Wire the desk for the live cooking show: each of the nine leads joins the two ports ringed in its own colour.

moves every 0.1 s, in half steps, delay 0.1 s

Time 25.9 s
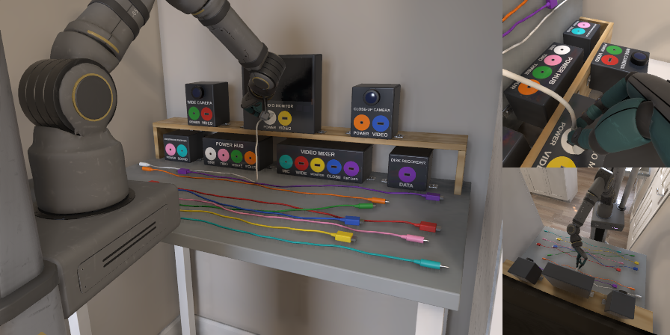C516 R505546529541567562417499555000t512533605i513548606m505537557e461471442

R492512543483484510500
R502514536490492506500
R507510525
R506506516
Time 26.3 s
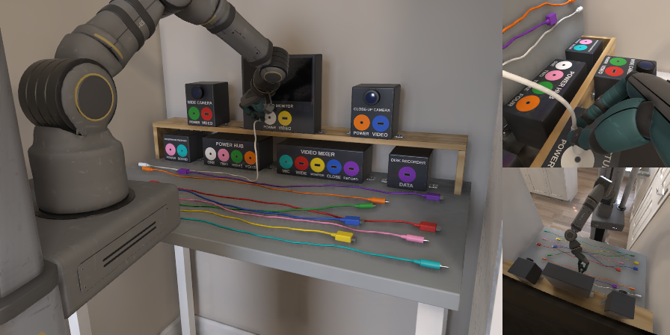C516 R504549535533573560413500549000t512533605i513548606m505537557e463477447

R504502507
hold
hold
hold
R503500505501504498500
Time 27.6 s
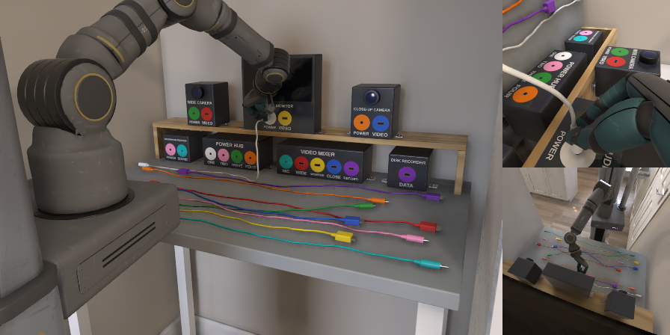C516 R506549539535573559414500552000t514533605i514548606m505537557e463480449

Rt499509497m500500498
hold
hold
R507500510t500510496
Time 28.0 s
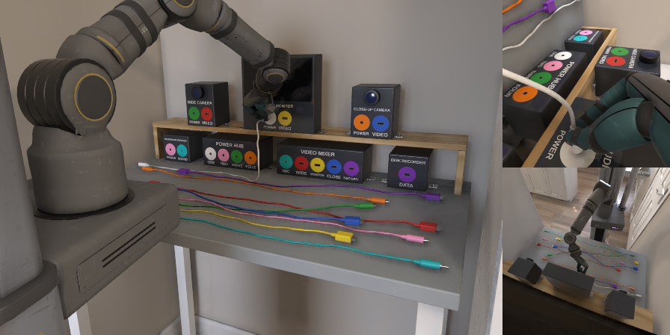C516 R506549539535573559414500552000t514532605i513547606m506537555e463480449

R512498516m500500501
R515498521
R518500524
Rt499510497m500500501
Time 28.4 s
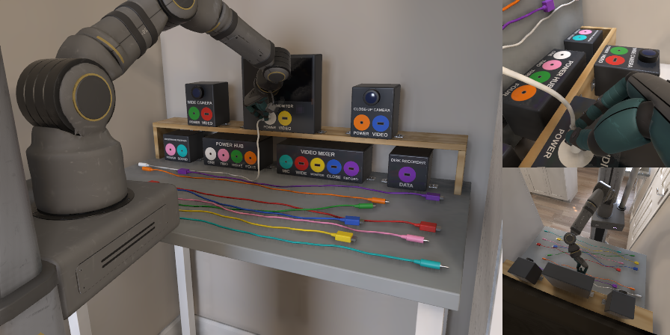C516 R507548540535573559414500551000t514532605i514546606m506537556e464481450

hold
R508500508
R506502502
R502502499
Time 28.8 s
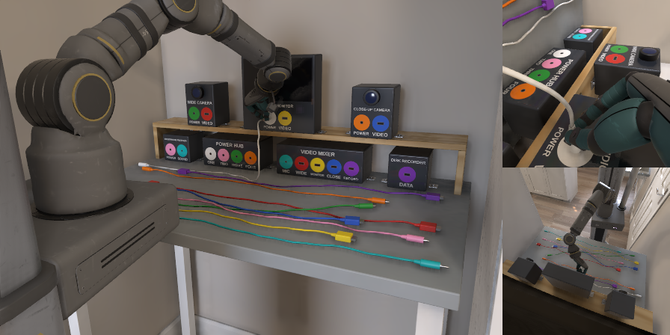C516 R507548540535573559414500551000t515531605i514546606m506537557e464483450

R501502498
R501500498
hold
R502500501t501511497i502490497
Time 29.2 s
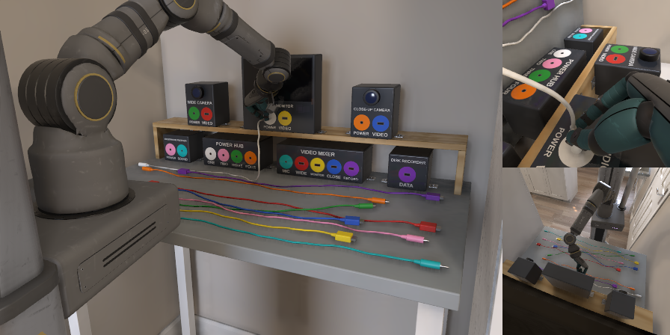C516 R507549540536572559414500552000t514532605i514547606m506537557e464481450

Rt501512496i502489496m500500499
Rt501513496i502487495
Rt500514495m500500498
Rt500512496i502489496m500500499
R501498498t500502498i501499498m500500502
R499498496t500491499i500509499m500500505
R499496496t499487500i499512500m500500503
R494484486t500487500i499512500m500500502
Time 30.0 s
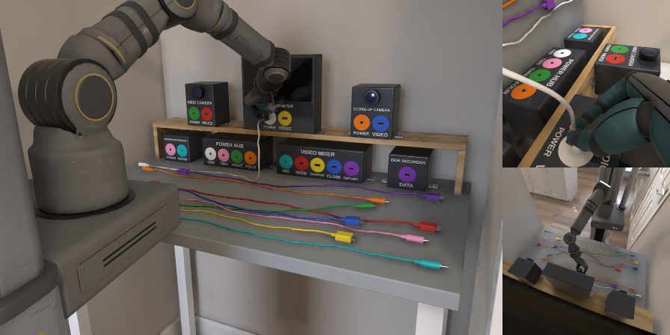C516 R507548540536572559414500552002t513529604i514550605m506537559e463480449

R485460473t500493500i499506500m500500502
R477446464499502504500
R471446463497506512500
R468462472495512519500m500500502
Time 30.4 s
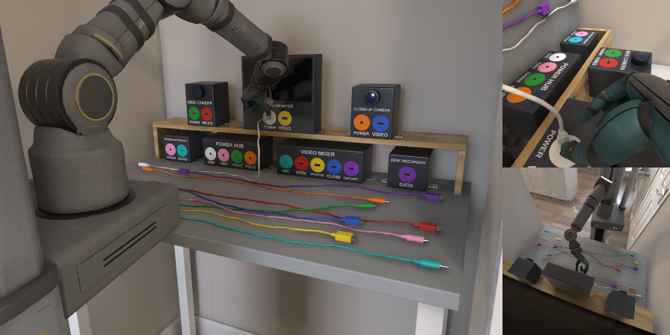C516 R505544536536572559415499552016t513520604i513559605m506537561e461475446

R465482484490518528500
R464496494488522534500
R465504498487524538500
R466506503489526538500
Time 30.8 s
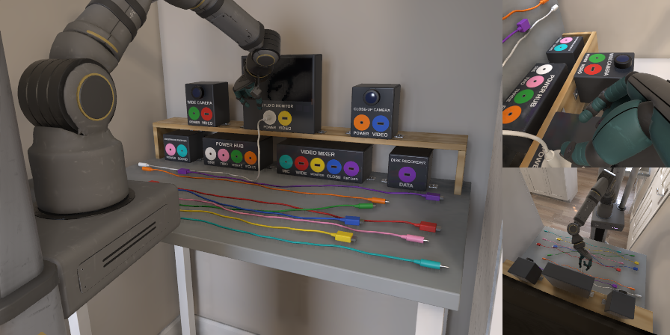C516 R499539532530580553420491560016t513519604i513559605m506537562e458470443

R465506505489526540500
R467506507489526540500
R466504509487526540500
R468504512487524538500
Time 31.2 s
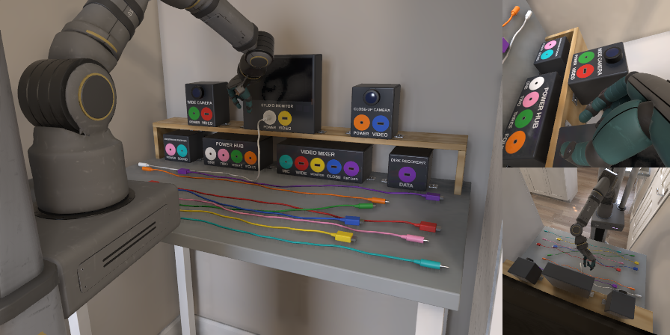C516 R493541533518588543434478572016t513519604i513559605m506537562e456470444

R469502514487524538500
R471500515489526538500
R470500517489526538500
R470498518489526538500
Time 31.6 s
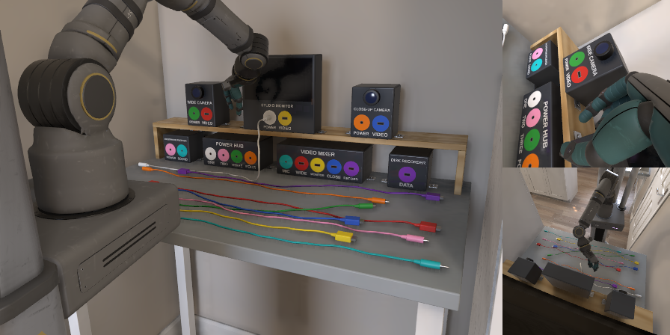C516 R487541534503594535451471582016t513519604i513559605m506537562e455470445

R470500518489526538500
R472500519487526540500
R472500519487524540500
R472500519489524538500
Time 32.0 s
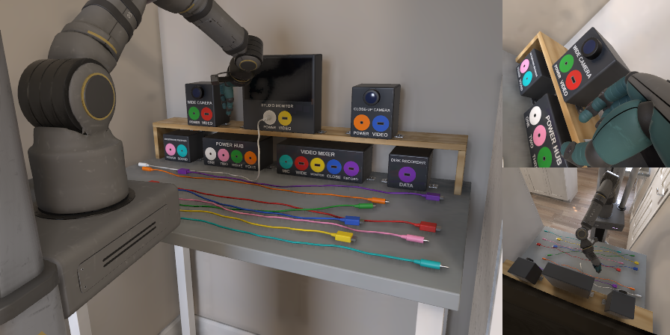C516 R481541537487595529471468590016t513519604i513559605m506537562e454471446

R470500518489526538500
R470500518489526538500
R470500518489526538500
R472504519489526538500
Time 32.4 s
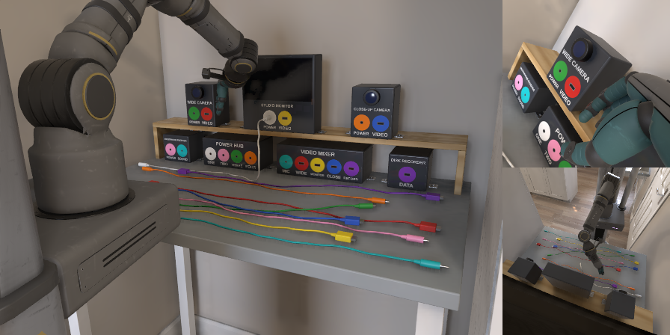C516 R475541541467591525494471596016t513519604i513559605m506537562e453473448

R470510517489526538500
R470522517487526540500
R470536517487524540500
R470556517489526538500
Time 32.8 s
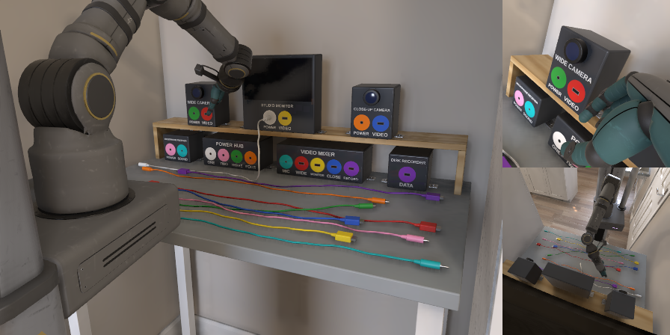C516 R470543543453585525512478597016t513519604i513559605m506537562e452474449

R468576516489526538500
R467596515489526538500
R467612515487526538500
R467620514488524536500
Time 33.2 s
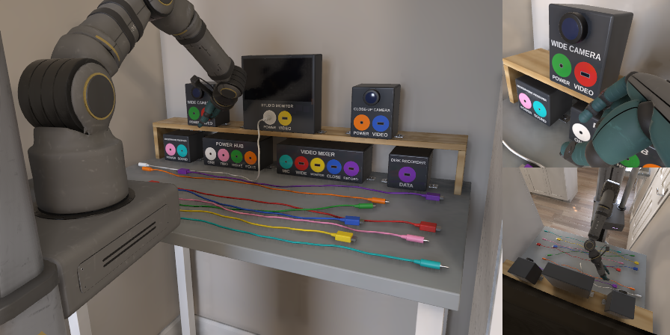C516 R463556547437573528532491594016t513519604i513559605m506537562e454482455

R471622513491522533500
R479610509493516525500
R488588505
R496558501
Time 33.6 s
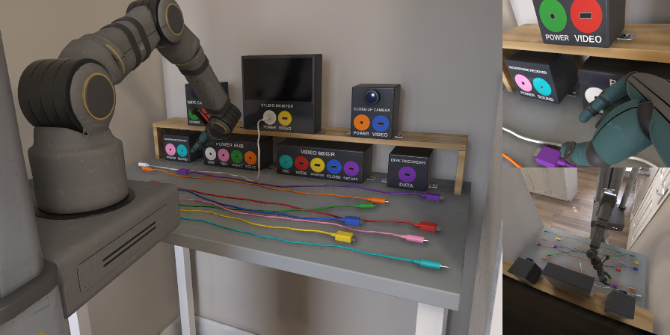C516 R458573549429563532543502590016t513519604i513559605m506537562e456491459

R498534499
R500516500
hold
hold
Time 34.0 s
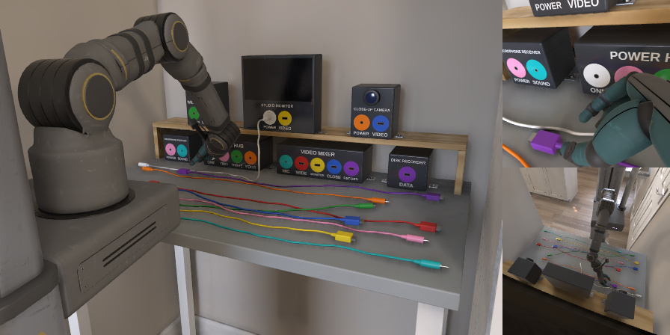C516 R458581549428562532544504590016t513519604i513559605m506537562e457497461

hold
R479514509
R460530518
R452540522
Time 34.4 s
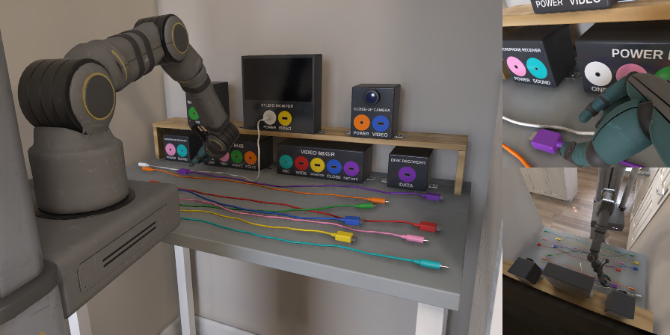C516 R455584550428562532544504590016t513519604i513559605m506537562e456499462

R461536520
R473528513
R484516506
R493508502
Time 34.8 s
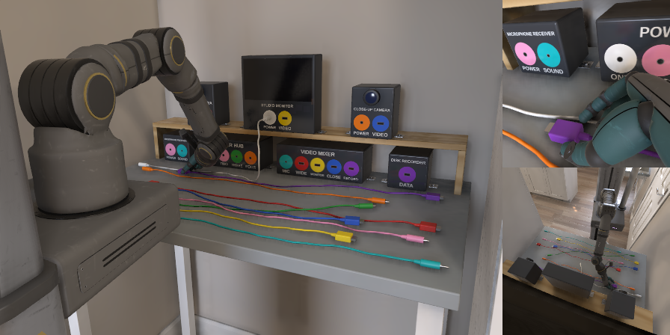C516 R450589553428562532544504590016t513519604i513559605m506537562e455503464

hold
hold
Ri500500501
hold
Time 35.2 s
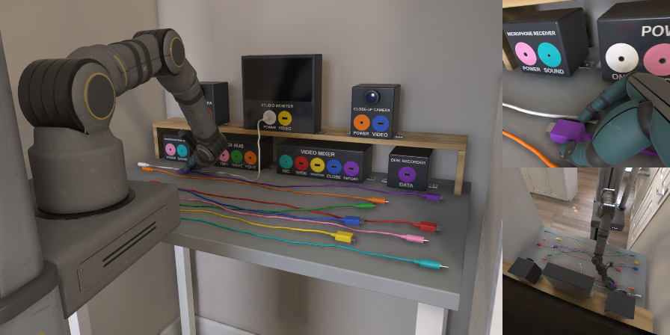C516 R449589553428562533544504590016t513519604i513559605m506537562e454504464

R498502499
Ri499501500
hold
R498502499
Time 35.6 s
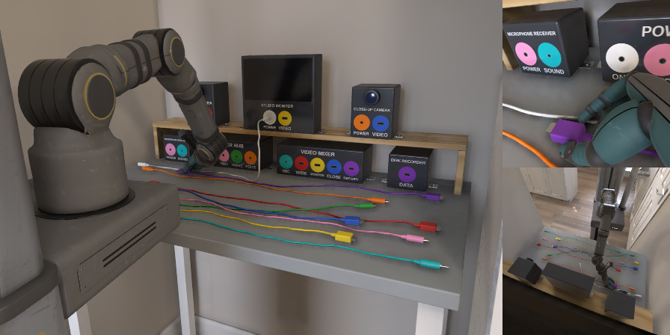C516 R449589553428562533544504590016t513519604i513558605m506537563e454503464

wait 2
Ri499500500
Rt500505500i500495500
hold
Ri500494500
Rt500504500i501494500
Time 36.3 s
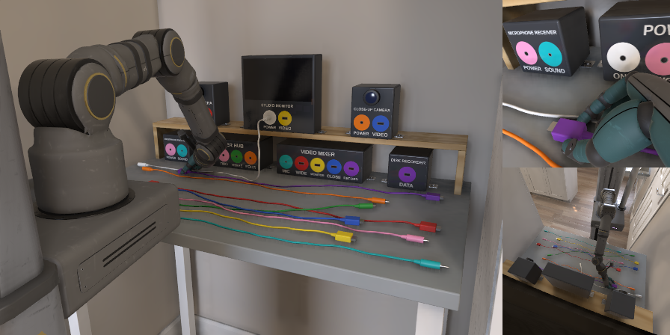C516 R449589553428562533544504590011t513523604i513555606m506537563e454504464

Rt500505499i501494498
Rt501515495i502485494m500500497
Rt502518493i503482492
Rt501511497i502489497
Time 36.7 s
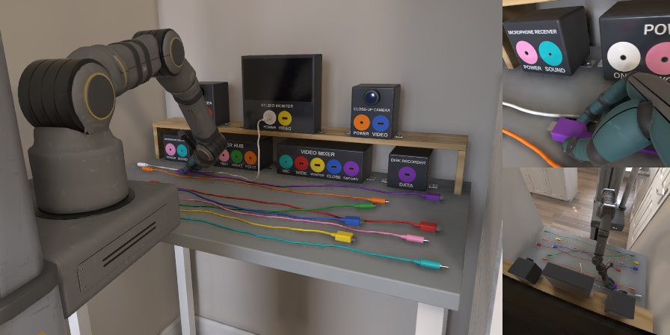C516 R449589553428562532544504590008t513524604i513552605m506537560e454504464

R502496501m500500497
R502492501
R500482500m500500497
R501474498
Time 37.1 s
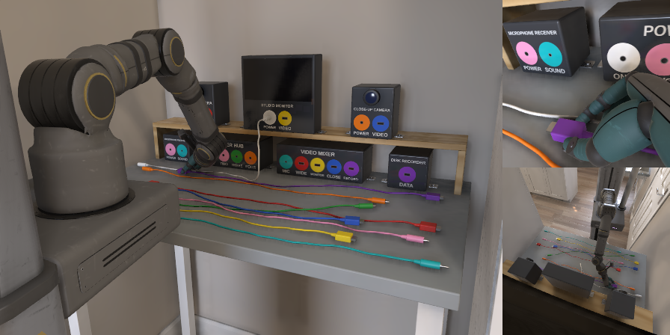C516 R449588553428562532544504590008t513524604i514553605m506537557e454503464

R500468500i501489496m500500497
R501470498
R502478501
R500484500m500500498
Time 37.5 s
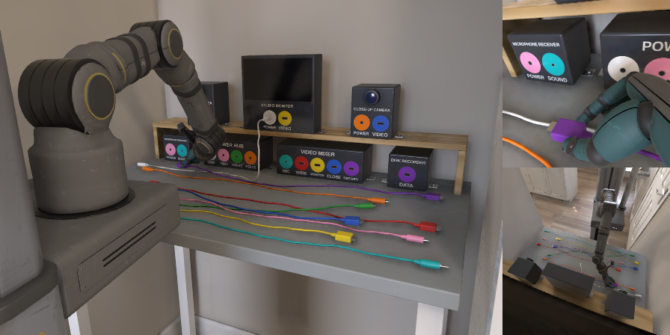C516 R449583553428562532544504590009t513524604i513552605m506537555e454499463

hold
hold
hold
hold
R496474484
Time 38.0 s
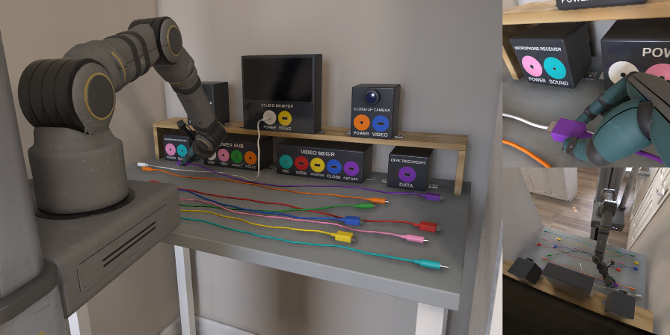C516 R449582553428562532544504590009t513524604i513552605m506537553e454498463

R492448469501504502500
R508420458505512505500
R529408456507520510500t501513496i502489496m500501499
R555398459511528513500t501515495i502486495
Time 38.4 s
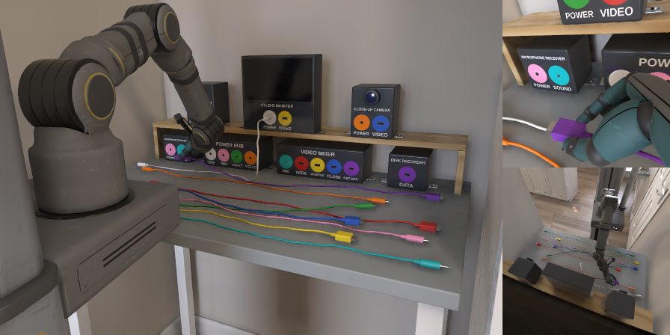C516 R448576549428561535546504589009t513524604i513552605m506537553e453490460

R569396461514534516500t501518494i502484494
R579396462514536518500t502520493i503481493
R584402461514538518500t502522491i504479491
R588414460512540516500t502520493i504480492
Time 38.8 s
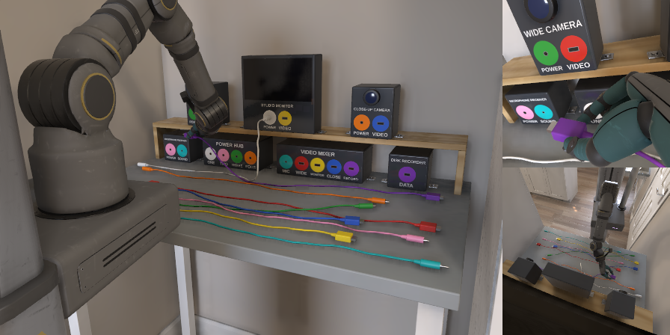C516 R460556543432550554563503577008t513525604i513553605m506538552e455474449

R591428457511542513500t501517495i502483494
R594444454508544508500t501509497i500489496
R600458449507546506500t503510497
R602472448505546504500
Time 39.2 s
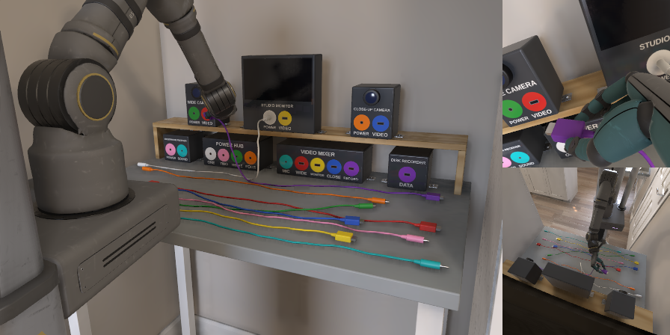C516 R476544536444542572580504560009t512524604i514553605m506538552e455467441

R607484445503548503500i501490497e493484481
R609492446502548501500
R609498444500550500500t501512496i501488496
R611498444500550500500t501515496i502485495
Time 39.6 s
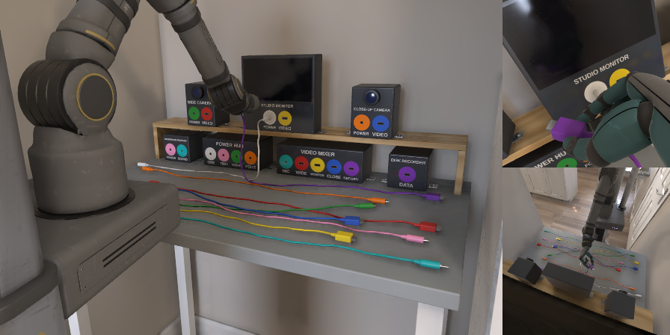C516 R492541529462540584592504539009t514524604i513553605m506538552e454465438

R611500444500550500500t501512497i502488496
R609504446498548499500t501514496i503486495
R608512449498546499500t501517494i503483494
R605524453496544501500t501520493i503481492
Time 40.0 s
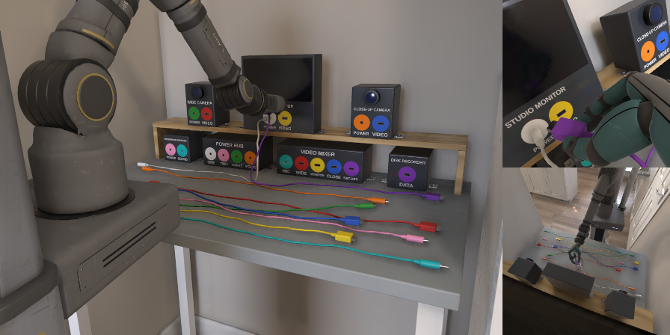C516 R514542519490540591600504509009t514525604i514553605m506538552e455465438

R601536458493542502500t502522492i503478491
R596550463489540503500t502524490i504476489
R592564470487538503500e512552553
R588580475484536504500
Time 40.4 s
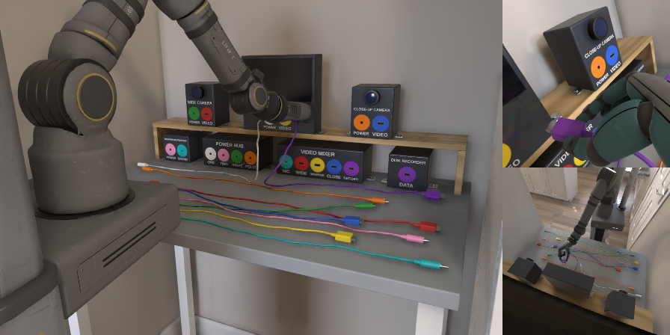C516 R531548512511544589599505485008t513525604i515552605m506538552e458471444

R585592480482532503500i502476489
R582602484480530505500
R579606487479528507500
R574602494479526507500
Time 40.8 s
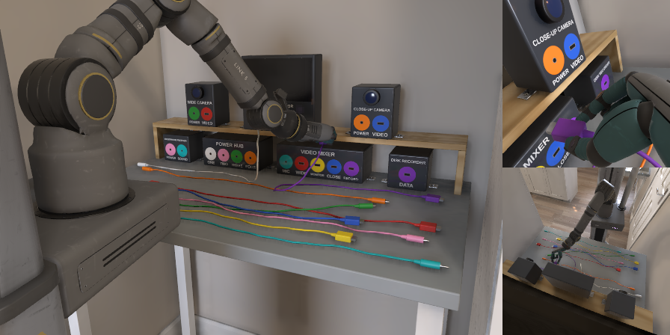C516 R546564508526553580594505466008t512525604i514552605m506538552e462485454

R568592503482522505500t505524490
R550568514
R530544525
R516522523
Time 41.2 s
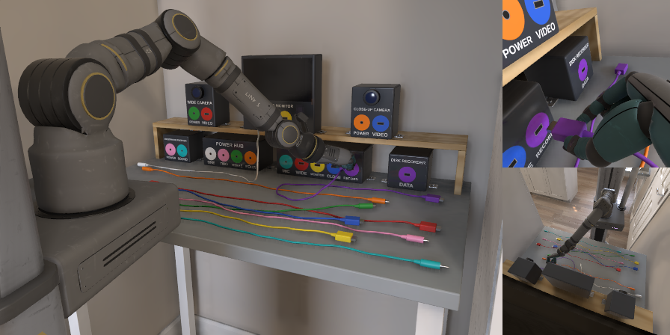C516 R557578508533561572589504455008t514525604i513552605m506538552e462499460

R508510517t501517494i503483493
Rt499510497i501490497
hold
hold
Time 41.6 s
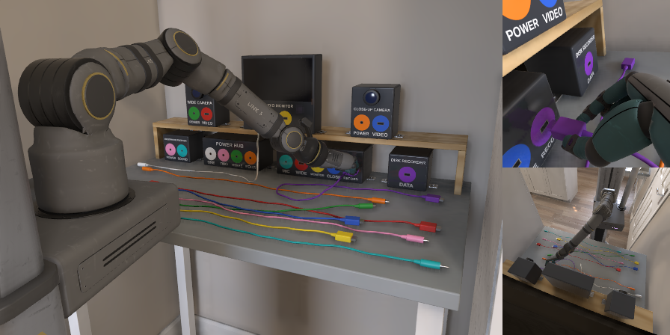C516 R559581511533561572589504455008t514525604i513553605m506538552e462506461

hold
R504500501495500496500
R504500507491500495500
R505500512491500495500
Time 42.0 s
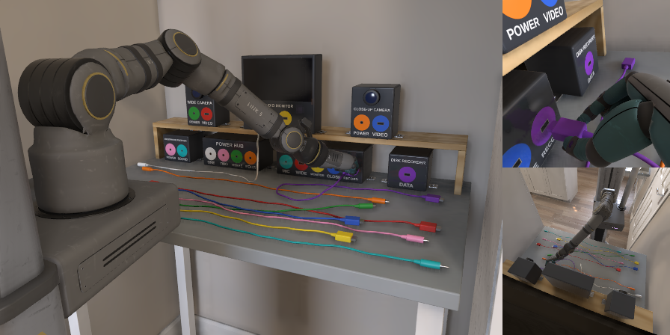C516 R559581511534562571589503455009t514525604i513553605m506538552e461508462

R503500513495500496500
R505500512
R505500512
hold
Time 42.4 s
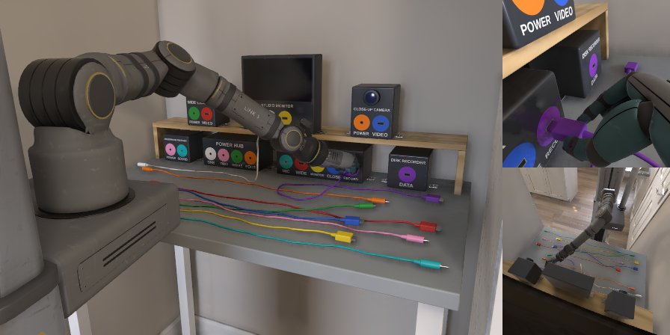C516 R560581513535564569589500455009t513525604i513553605m506538552e458512464

R502498507t502513496i503486495
Rt503515495i503484494
Rt503518494i503481493
Rt503520493i503479492
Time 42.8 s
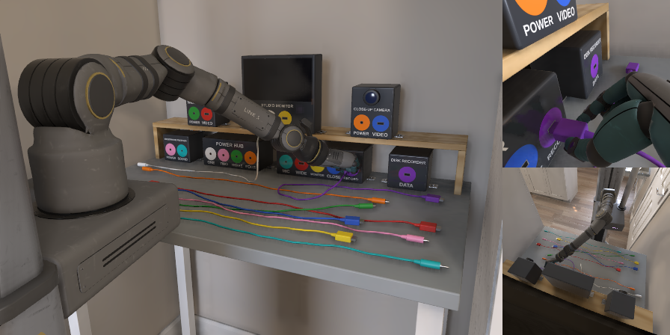C516 R560581513535564569589500454008t512525604i513553605m506538552e458513464

Rt503523491i504477490
R500500506t505529487i506472486
R500500508t505530486i506470484
R499500512t505530486i505469484
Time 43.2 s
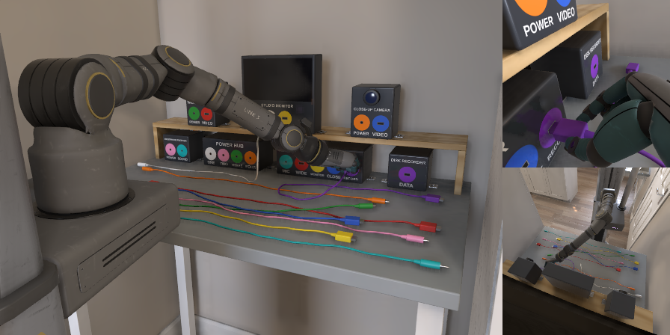C516 R560581513535564569589500454007t512526603i513553605m506538552e458514464

R500500515
hold
hold
R501500513
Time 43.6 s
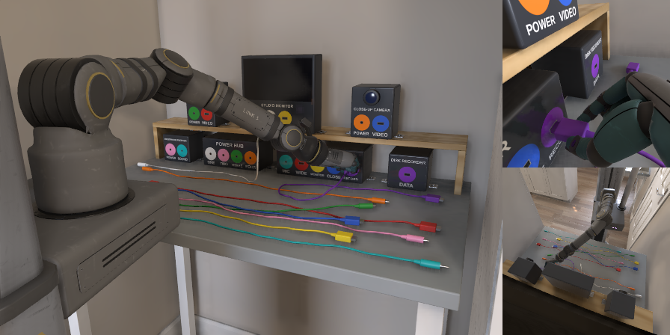C516 R560581514536564568589500454007t511526603i513553605m506538552e457515464

hold
hold
R499500516
R501500519
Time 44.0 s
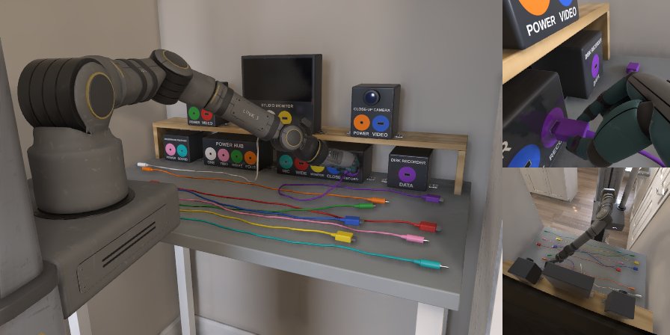C516 R560581514536564568589500454007t511527603i513553605m506538552e457515464

R504500522
R504498524
R504500524t508529487
R502500521t506529486i506468483
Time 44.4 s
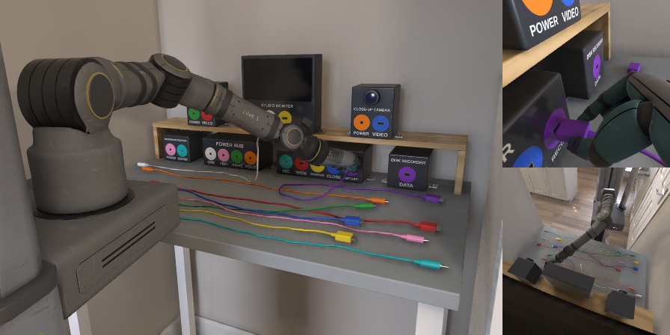C516 R561581514536564568589500454006t510527603i513554605m506538552e457517465

R501500517
R502500515
R501500511
R502500509
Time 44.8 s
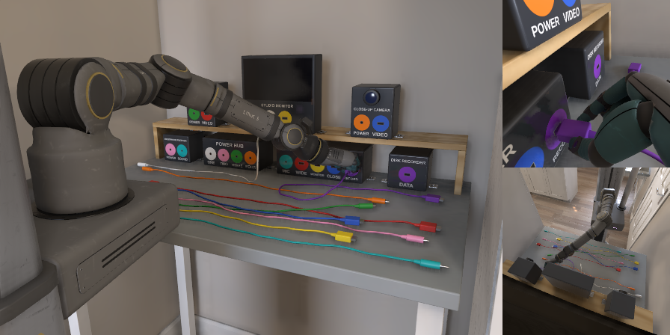C516 R561581514536564568589500454006t509527603i513554605m506538552e457517464

hold
hold
hold
R500500508
R498498508
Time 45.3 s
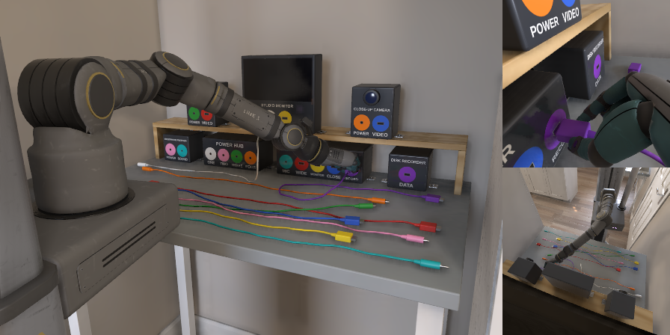C516 R561581514536564568589500454006t509527603i513554605m506538552e457516464

R498498508
R498498508
hold
hold
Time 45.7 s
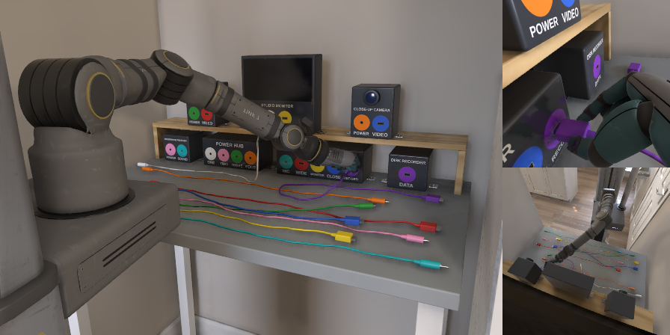C516 R560580514536564568589500454007t510527603i513554605m506538552e457515464

Rt504522491i504475489
Rt501508498i501491498
Rt500499500i500501500
Ri500501500
Rt500498500i500501500
Rt501497500i501501500
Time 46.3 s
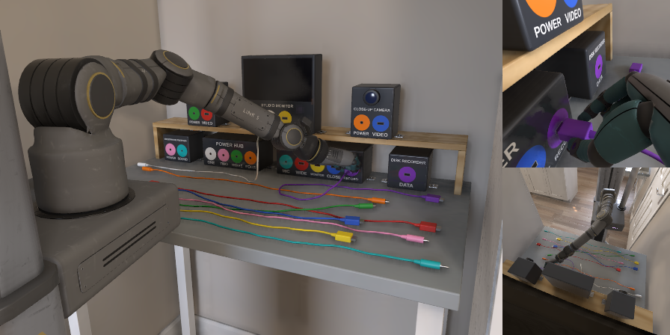C516 R560580515535564569589500455010t510525603i513557606m506538552e457515464

Rt501496500i501502499
hold
R501500498
R499500489i499500500m500499502
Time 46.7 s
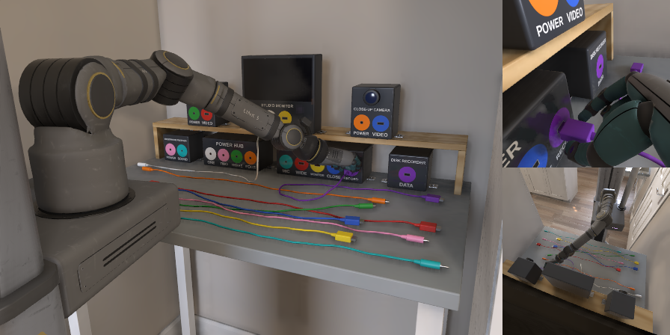C516 R560580515535563569589500455014t510522603i514559605m506538552e457515464

R495502480t501499501m500499505
R493504473m500500506
R491504474t502499501m500500505
R491504481m499500505
